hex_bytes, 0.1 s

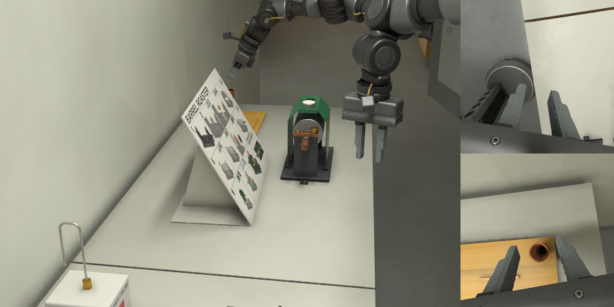R -20 622 2219, -50 87 3, 7 0 100, 50. L 273 506 1218, 0 100 0, -85 0 53, 31. Base. Camera 754, -1 38 93, 100 3 0

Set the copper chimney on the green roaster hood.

8008008008008008008B5800800800800800800B82800800800
